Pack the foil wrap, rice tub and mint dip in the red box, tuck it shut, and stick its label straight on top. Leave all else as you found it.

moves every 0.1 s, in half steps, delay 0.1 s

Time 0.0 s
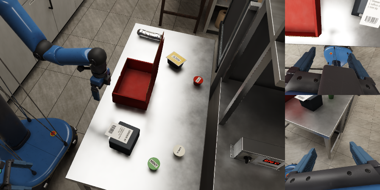C553 R407737319576564511528483406094e314700375 L468723418500600500461500408094e399689450

hold
E510505
E535516
E565529
E585537
E584537
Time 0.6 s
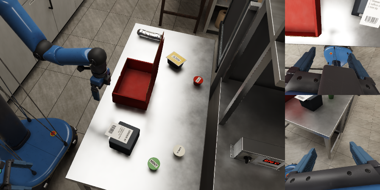C553 R407737319576564511528483406094e314700375 L468723418500600500461500408094e399689450

E561527
hold
hold
hold
hold
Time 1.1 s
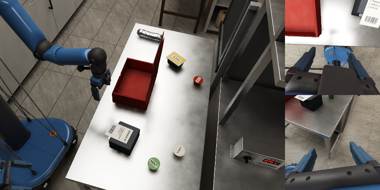C553 R407737319576564511528483406094e314700375 L468723418500600500461500408094e399689450

hold
hold
L502504520497484497482
L505512542493464495500
L506518562487446495500
L507518574482430492500
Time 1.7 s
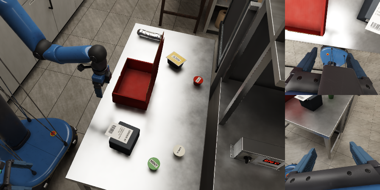C553 R407737318576564511528483406094e314700375 L469724424503600496479497402077e397691453

L507518574480424492500
L508516570478422495500
L507516566477422497500
L507516566475424499500
L506514564473424500500
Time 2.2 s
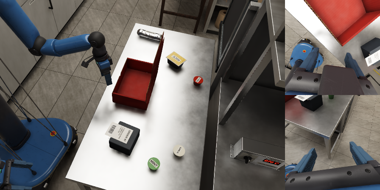C553 R407737319576564511528483406094e314700375 L471729444516597482549477416076e387696464

L506514564474422502500
L504514565472424504500
L506514564472424502500
L506514564470424505500
L506514564468424505500
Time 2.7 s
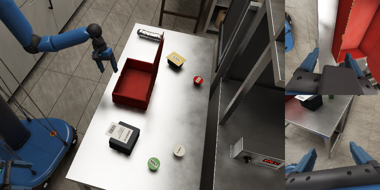C553 R407737319576564511528483406094e314700375 L473733462530591473591464479076e378698470

L505516567466426506500
L506516570466428506500
L506516572464428506500
L505516577462428504500
L506516581460430505500
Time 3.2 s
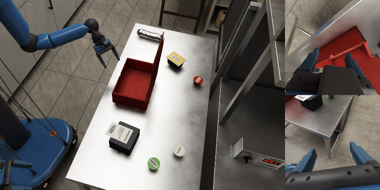C553 R407737319576564511528483406094e314700375 L475738481546584470581476554076e373699473

L506516581462434504500
L505512569470450503500
L505508550478466501500
L502504526488482501500
L500502508
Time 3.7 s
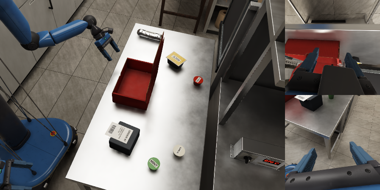C553 R407737319576564511528483406094e314700375 L476741499557576471546500589076e373699476

hold
hold
hold
hold
B501502501
B505509502
